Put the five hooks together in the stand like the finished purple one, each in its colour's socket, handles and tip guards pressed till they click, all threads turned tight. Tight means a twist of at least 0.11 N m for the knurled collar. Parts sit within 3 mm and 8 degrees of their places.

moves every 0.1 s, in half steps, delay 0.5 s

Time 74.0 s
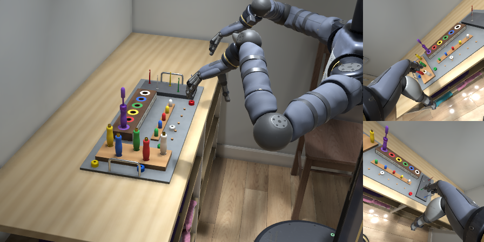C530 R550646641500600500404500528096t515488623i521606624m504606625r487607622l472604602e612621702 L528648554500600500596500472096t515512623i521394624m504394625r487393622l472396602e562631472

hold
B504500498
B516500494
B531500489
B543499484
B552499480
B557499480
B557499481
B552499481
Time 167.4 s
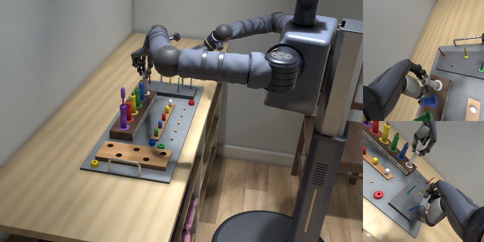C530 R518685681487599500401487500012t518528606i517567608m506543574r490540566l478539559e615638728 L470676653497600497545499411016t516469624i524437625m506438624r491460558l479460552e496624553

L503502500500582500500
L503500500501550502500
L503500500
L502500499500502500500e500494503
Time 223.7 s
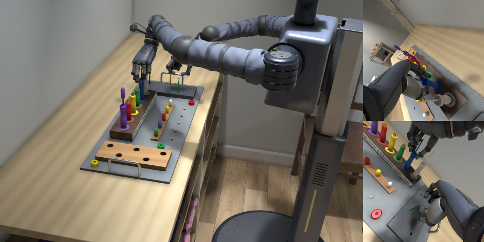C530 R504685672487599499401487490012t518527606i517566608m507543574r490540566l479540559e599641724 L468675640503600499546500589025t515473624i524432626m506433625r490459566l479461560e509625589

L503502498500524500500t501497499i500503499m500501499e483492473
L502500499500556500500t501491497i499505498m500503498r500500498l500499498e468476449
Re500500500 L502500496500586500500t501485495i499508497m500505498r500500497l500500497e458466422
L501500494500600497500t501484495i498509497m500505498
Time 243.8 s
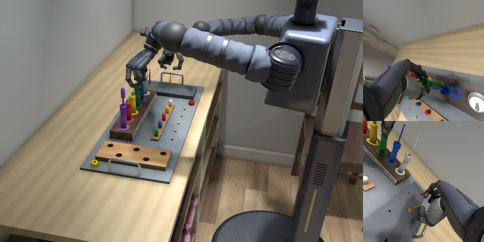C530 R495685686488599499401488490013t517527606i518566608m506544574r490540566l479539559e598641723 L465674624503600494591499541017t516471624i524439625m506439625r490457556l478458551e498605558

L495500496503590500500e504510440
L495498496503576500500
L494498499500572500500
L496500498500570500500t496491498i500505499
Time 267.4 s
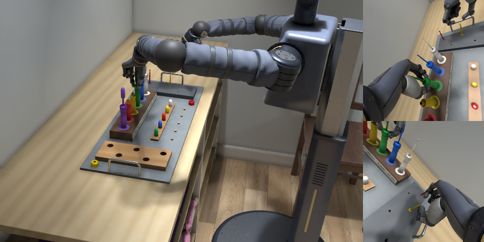C530 R495685686488599499401488490013t517527606i518566608m506544574r490540566l479539559e598641724 L465675625497600498531499405016t516469624i524436626m506439624r490459558l478459552e497610528

L500502500500608500500t501486496i499510497m500504498
L503500500500610500500
L504498499500576500500
L502498499498530501500
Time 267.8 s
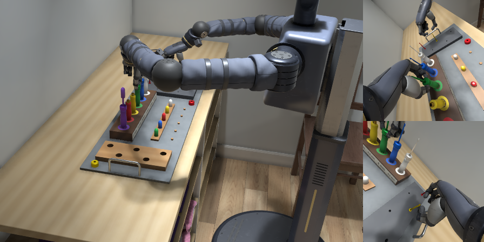C530 R495685686488599499401488490013t517527606i518566608m506544574r490540566l479539559e598640724 L464675625496600500482500402016t516469624i524436626m506439624r490458557l478458551e496629534

L499498496t501488497i498509498
Lt501491498i498507498m499502500
hold
hold
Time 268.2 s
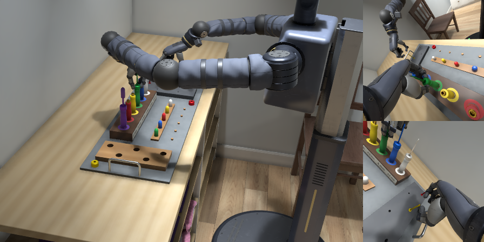C530 R495685686488599499401488490013t517527606i518566608m506544574r490540566l479539559e598640723 L465675625499600504418501442016t516469624i524437626m506440624r490457556l478458551e497629557

L500498500500492500500t501495499i500504499m500502499
L500498497500476500500t500499500i500501500m501500500
L500498497501442502500t500501500i500498500m501498500
L502498499501410502500t501502500i500497500m500497500e494510386
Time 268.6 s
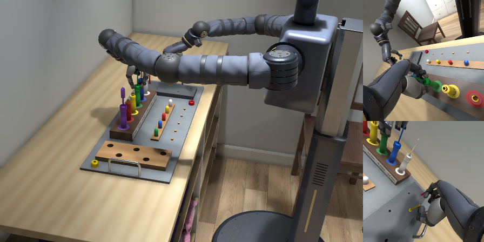C530 R495685686488599499401488490013t517527606i518566608m506544574r490540566l479539559e598640723 L465675625498600503415500447016t515469624i524436626m506439624r490457556l478458551e497629558

L503500498500400500500t501503500i500497500m500497500
L504500499502402499500
L504500502502408499500t500501500
L502498503501414502500i500498500r500501501l500500501e505472449
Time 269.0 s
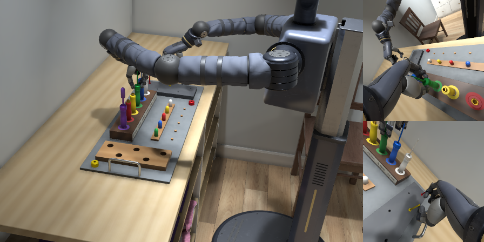C530 R495685686488599499401488490013t517527606i518566608m506544574r490540566l479539559e598640723 L465675625498600502423500436018t514470624i524436626m506438625r490457556l478458551e496631550

L502500503500418500500i500499500m500499500r500502504
L503500500502420499500l501502505e500484490
L501498502502418499500i500501499m500499500l501502505
L500498503500418500500m500499500r500500502l500500503
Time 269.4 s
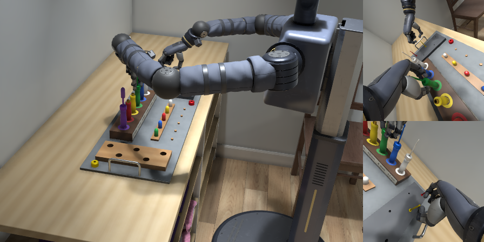C530 R495685686488599499401488490013t517527606i518566608m506544574r490540566l479539559e598640723 L465675624496600500486499401024t515473624i524433626m506435625r490457556l478458551e497630530

L500500503500410500500r500500502l500500502
L500500503500396500500l501501503
L498500504498388501500r500500502l501501503
L497500502498386501500t500501500r500500502e496498601
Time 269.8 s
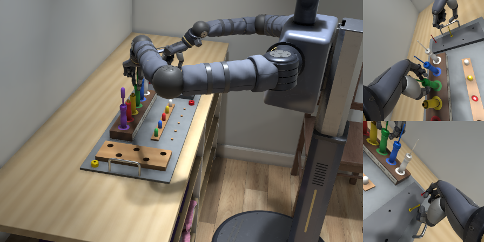C530 R495685686488599499401488490013t517527606i518566608m506544574r490540566l479539559e598641723 L466675625497600498546499411025t515473624i524432626m506434625r490459560l479460554e497625526

L500500500498414501500r500500502
L500498500498460501500r500500502
L500500497r500500502
hold
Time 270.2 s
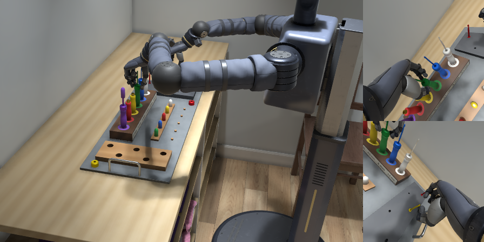C530 R495685686488599499401488490013t517527606i518566608m506544574r490540566l479539559e598641723 L466675625499600497593500463025t515473624i524433625m506433625r490459562l479461558e495626539

Lr500501501
hold
Lt500495500i500504500m500504500
L500500497500502500500
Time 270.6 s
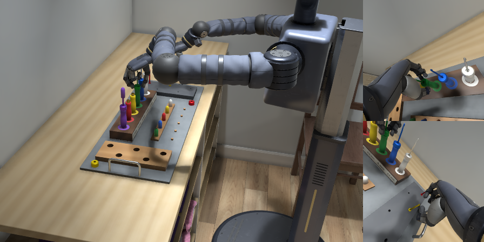C530 R495685686488599499401488490013t517527606i518566608m506544574r490540566l479539559e598640723 L465675625500600497599500512026t515474624i524433625m506433625r490459565l479461559e495625549

L499500496500504500500t500495500i500504500m500504500
L500500497500506500500t500501500i500504500m500499500
L500500497500506500500t500492498i499502500m500503499
L500500497500506500500t501481494i498507498m499508497r500500498l500500498
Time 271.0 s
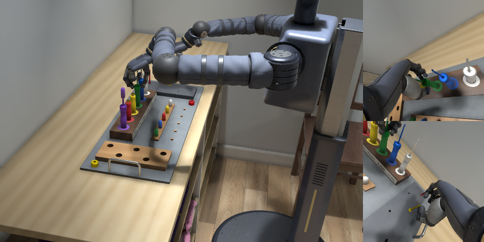C530 R495685686488599499401488490013t517527606i518566608m506544574r490540566l479539559e598640723 L465675625500600496599500512026t515474624i524433625m506433625r490460566l479461559e495625549

L500500497500516500500t502474490i498510496m499512495r500500497
L499500498500548500500t501480493i499508497m499509497r500500497l501500497
L498500497500578497500t501479492i499510496m500510496r500500497
L500500497500590497500t501477491i498511496m500512495r500500497l501499498e504494423
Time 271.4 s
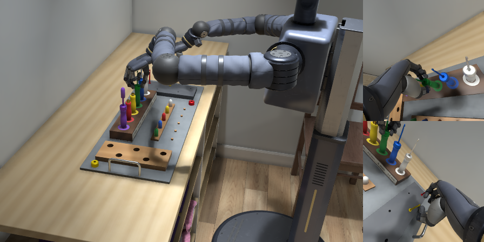C530 R495685686488599499401488490013t517527606i518566608m506544574r490540566l479539559e598640723 L465675625500600496600500509020t515471625i524437625m507435625r490460566l479461559e495625547

L499500498500594500500t501474489i498513495m500513494r500500497l500500498
L500500500501592502500r500500497l500500498
L498500501503590500500l500500498e506500461
L498500501502586499500t500475489i498512496r500499497l500499498e506494474
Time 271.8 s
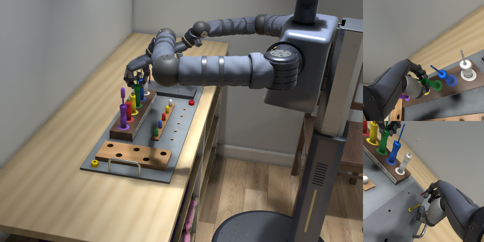C530 R495685686488599499401488490013t517527606i518566608m506544574r490540566l479539559e598640723 L465675625499600496599500483016t516468624i524437625m506437625r490460563l479461557e495626539

L500500500502580499500
L501500502502558499500
L501500502502526499500t497475490r499499499l500499499
hold
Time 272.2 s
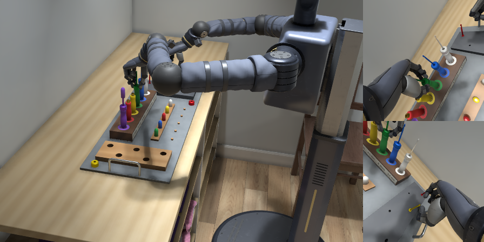C530 R495685686488599499401488490013t517527606i518566608m506544574r490540566l479539559e598641724 L465675625497600497565499424015t517467624i524438624m506437625r490460559l479460554e497625527

hold
L500500500500506500500t495475490r500498499l500499499
L500500500500522500500
L500500500500534500500
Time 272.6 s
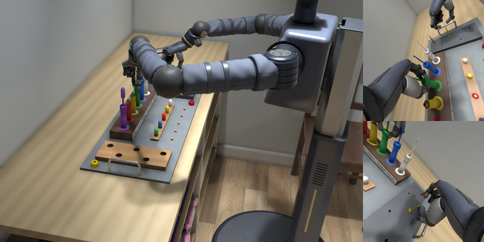C530 R495685686488599499401488490013t517527606i518566608m506544574r490540566l479539559e598640723 L465675625497600499522500402015t519467623i523437625m506438624r490459557l479459552e497626527

L500500500500524500500t494475489m500511495
L501500502500510500500
L503500500
hold
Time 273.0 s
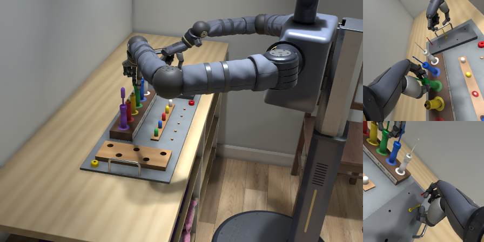C530 R495685686488599499401488490013t517527606i518566608m506544574r490540566l479539559e598640723 L465675625497600499517500402015t519468624i523437625m506438624r490458556l478458551e497627527

L503500500500506500500t502476490i498515495
L502500499500532500500
L502500499500552500500
L503500500500536500500
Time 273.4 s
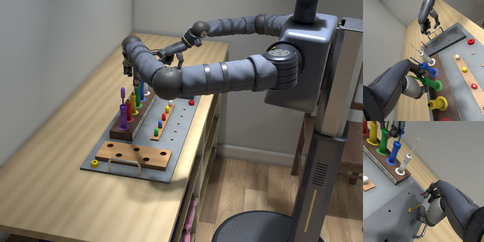C530 R495685686488599499401488490013t517527606i518566608m506544574r490540566l479539559e598640723 L465675625496600500503500400015t513467623i524436625m506439624r490457556l478458551e497628528

L503498500500514500500i498516494m500508496
hold
hold
L503500500500504500500
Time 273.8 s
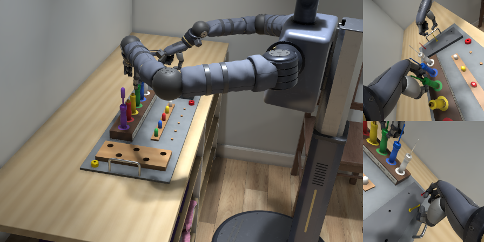C530 R495685686488599499401488490013t517527606i518566608m506544574r490540566l479539559e598640723 L465675625496600501488500401015t514467623i524436625m506439624r490457556l478458551e496630532

L502500499498522501500
L502498499498534501500e495494528
L503498500500524500500
hold
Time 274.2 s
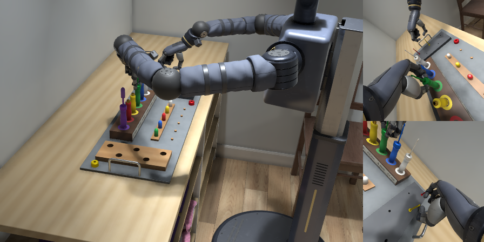C530 R495685686488599499401488490013t517527606i518566608m506544574r490540566l479539559e598640723 L465675625497600501477500403015t515467623i524436625m506440624r490457556l478458551e496630533

hold
Lt496476490i497517494m500507497
L502498499500500500500
hold
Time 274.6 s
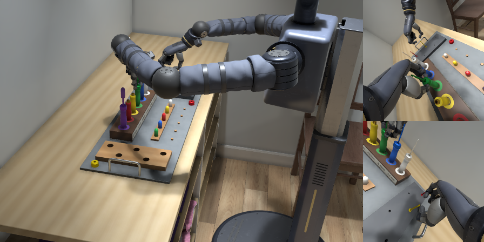C530 R495685686488599499401488490013t517527606i518566608m506544574r490540566l479539559e598641723 L464676625497600502463500407015t517467623i525435625m506440623r490457556l478458551e496630537

hold
hold
L502500499500500500500
hold
hold
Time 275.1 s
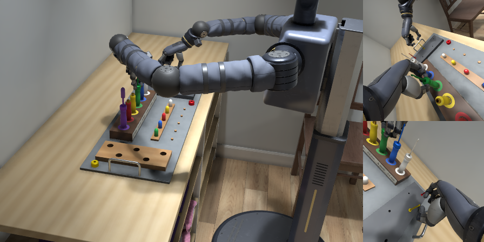C530 R495685686488599499401488490013t517527606i518566608m506544574r490540566l479539559e598640723 L464675625497600502462501408014t517467623i525435625m506440624r490457556l478458551e496630537

hold
Lt496478492i497515495m500506498
Lt498490497i498507498m500503499
Lt500501500i500499500m500499500
L500500500t500502500i500498500m500498500
Lt500503500i501497500m500497500
Li500498500
Li500499500
Li500502500
Li500502500
